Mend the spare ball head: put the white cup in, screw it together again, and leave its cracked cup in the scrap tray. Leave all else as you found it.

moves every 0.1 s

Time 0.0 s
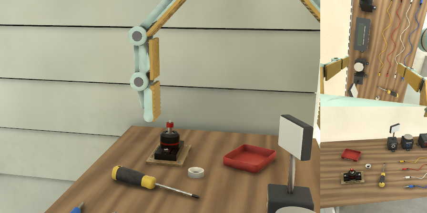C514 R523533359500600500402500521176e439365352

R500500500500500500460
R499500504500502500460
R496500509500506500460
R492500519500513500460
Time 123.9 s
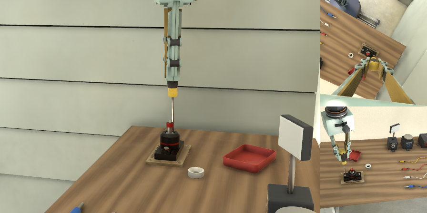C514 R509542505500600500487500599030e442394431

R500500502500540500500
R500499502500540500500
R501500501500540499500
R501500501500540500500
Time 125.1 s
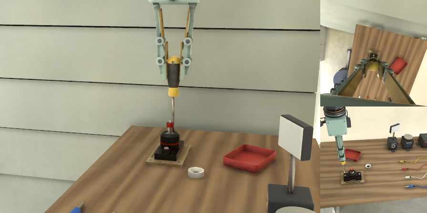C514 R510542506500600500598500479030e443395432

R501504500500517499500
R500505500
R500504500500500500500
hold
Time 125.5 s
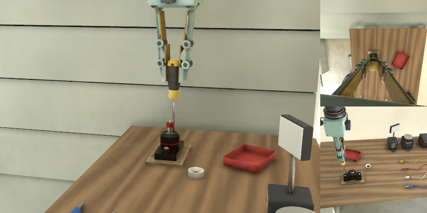C514 R510543507500600500594500465030e443396432

hold
hold
R499501500500483500500
R498501500500466500500
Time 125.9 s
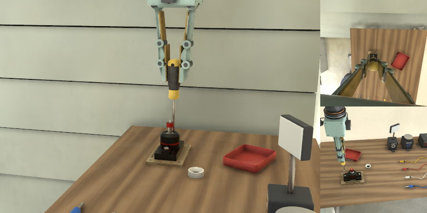C514 R510543506500600500596500474030e443396432

R498501500500459500500
R498501499500459500500
R498501499500459500500
R498501499500460500500
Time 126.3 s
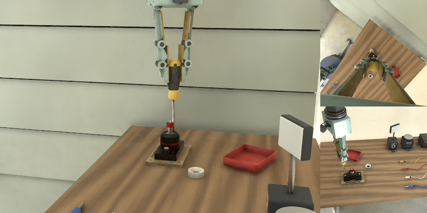C514 R509543506500600501594500535030e443395432

R498501499499460500500
R498501498499460500500
R499501498499460500500
R500501498499460500500
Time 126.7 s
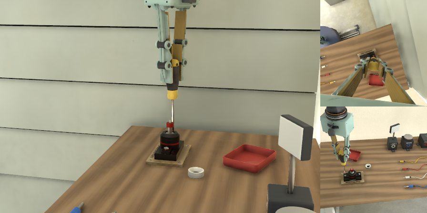C514 R509543506501600501557499582030e442394431

R500501498499460500500
R500501498499460500500
R500501498499460500500
R500501498499460500500
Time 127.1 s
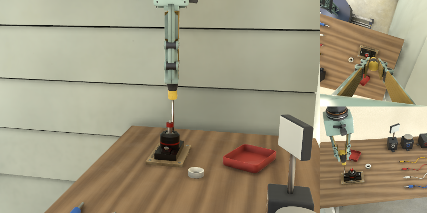C514 R509543505500600501500499600030e442394431

R501501497499460500500
R501501498499460500500
R501501498499460500500
R501501498499459500500
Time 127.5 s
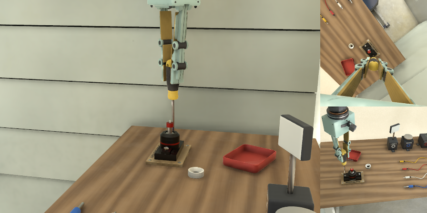C514 R509543504500600501449499586030e442394430

R502501498499459499500
R502501499499460499500
R502501499498460499500
R503501499498460499500
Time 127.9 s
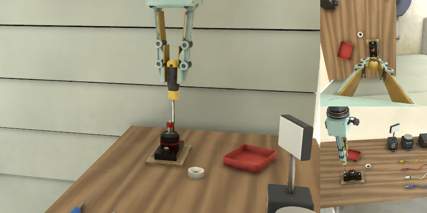C514 R509543504500600501409499541030e443394430

R503501499499460499500
R502501500499460499500
R502501501499460499500
R502501501498460499500
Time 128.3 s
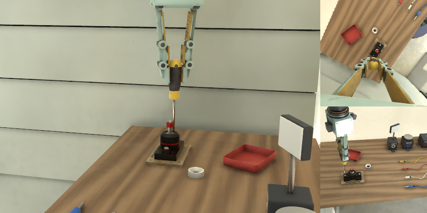C514 R510543504499600501403500474030e444395430

R502501501499460499500
R502501501499459499500
R501501501499459499500
R501501501499460499500
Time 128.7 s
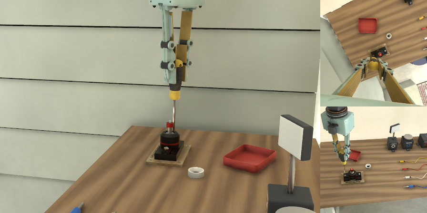C514 R511543505499600501436500423030e444396431

R501501501500465498500
R501501500500480499500
R500501500499494499500
R500501500
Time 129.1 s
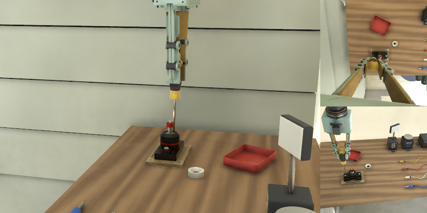C514 R511543505499600501465500406030e444396431

hold
R501500500
R501497500
R500492499499504499500
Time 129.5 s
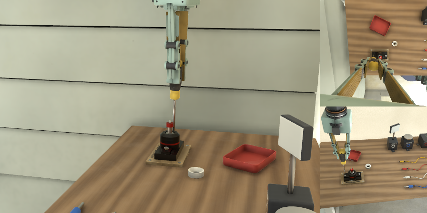C514 R511543505499600500465500406030e444396431

R500482499500511499500
R499473499500519499500
R499467498500529500500
R499466495499536500500
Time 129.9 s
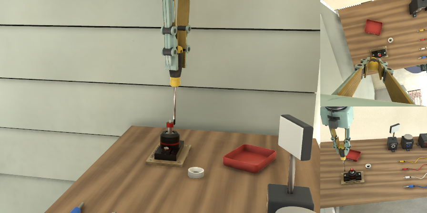C514 R511533504501600501440501420030e441391428

R500471488499539501500
R501480479500540501500
R503489469500540501500
R504496463500540500500
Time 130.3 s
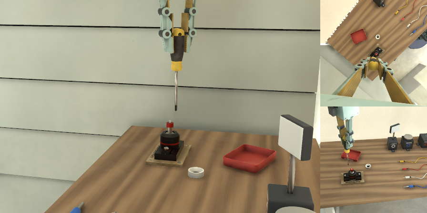C514 R512523496500600500405501468030e438385420

R504502460500541500500
R503506458501541501500
R502509457502540500500
R501512458502540499500
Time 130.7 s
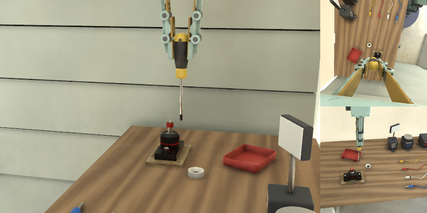C514 R513526478501600503404500529030e437378409

R499513460502540498500
R498515461502540498500
R497515464502539498500
R496514467501537497500
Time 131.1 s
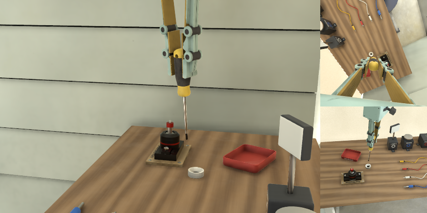C514 R513532463506600506432499574030e435373400

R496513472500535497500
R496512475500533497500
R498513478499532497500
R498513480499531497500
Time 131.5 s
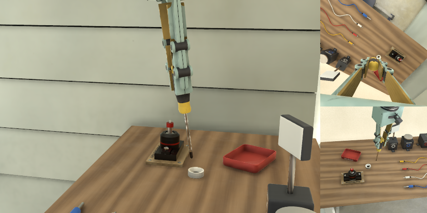C514 R511538450513599504478499598030e433371397

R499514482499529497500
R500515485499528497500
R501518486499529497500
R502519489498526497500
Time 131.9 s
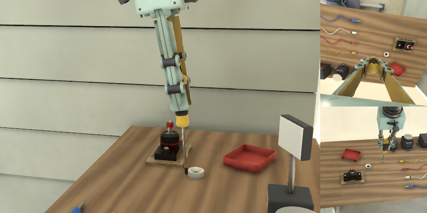C514 R511545442518598496528499596030e435373399

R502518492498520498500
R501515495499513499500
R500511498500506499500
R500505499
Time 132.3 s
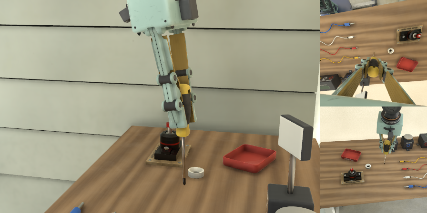C514 R512552440518598490548500588029e439377403

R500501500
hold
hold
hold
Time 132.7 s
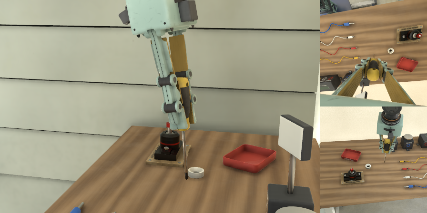C514 R512553440519598490547500588028e439377403

R500500500500501500490
R500500500500501500507
R500501501
R500502501
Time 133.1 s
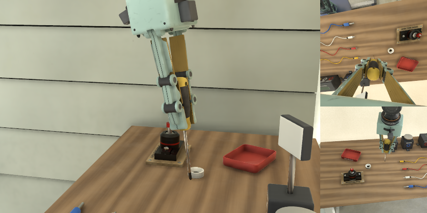C514 R512553440518598490548500588028e439377403

R499503501
R497502502500500501500
R493502504
R490503506501500502500
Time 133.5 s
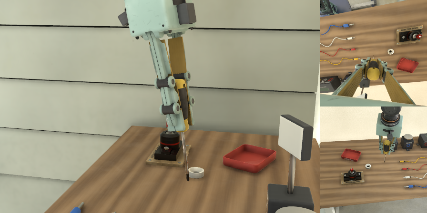C514 R511554440518598490548500588028e439377404

R487505507
R485506508501500502500
R483508509501500503500
R482510510502500504500
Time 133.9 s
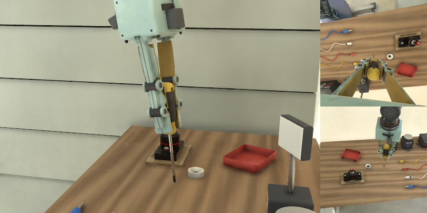C514 R504556444515598491548500588028e438378407

R482513510502500504500
R482516510502500503500
R482518510503500503500
R483520509503500504500
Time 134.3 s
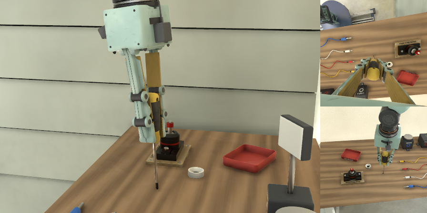C514 R497562449512599494548500588029e438380411

R483525508502500505500
R486533507501500506500
R490536505502500505500
R491530504503500504500
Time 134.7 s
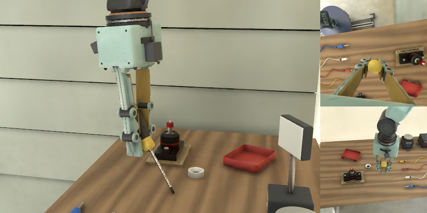C514 R490573452506600496548501588027e442386417

R492524503503500503500
R494523503502500503500
R496521502502500503500
R498518501502500503500
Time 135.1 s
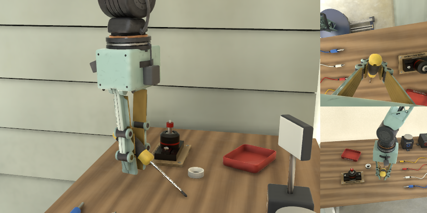C514 R487583453502600498548501588026e448392421

R499516500
R499512500501500502521
R499506500501500501500
hold
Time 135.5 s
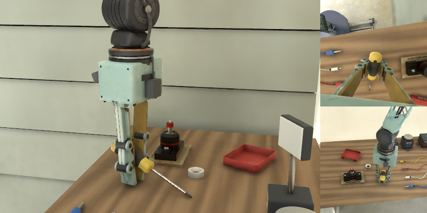C514 R487588453500600500548500588031e452395423

hold
hold
hold
hold
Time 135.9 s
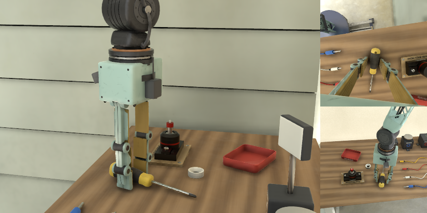C514 R487588453500600500548500588050e452395422

hold
hold
hold
R500495500
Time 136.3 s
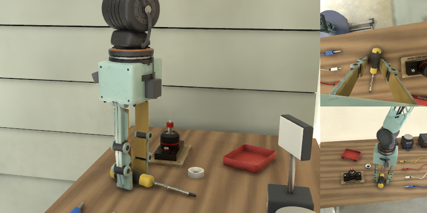C514 R487588453500600500548500588050e452395422

R500489500500498500500
R500480500500493500500
R500474501500485500500
R502473503500474500500
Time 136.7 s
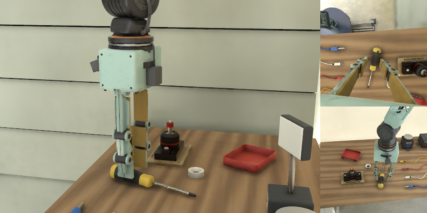C514 R487580454500600500538500593050e448390419

R505477508500465500474
R510486516499461500500
R513493523499459500500
R516499528500458501500
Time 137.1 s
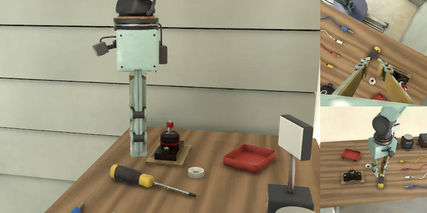C514 R490573458500600500490500599029e445388418

R518501529500458501500
R519501529500459500500
R518501529501458499500
R518500529502459499500
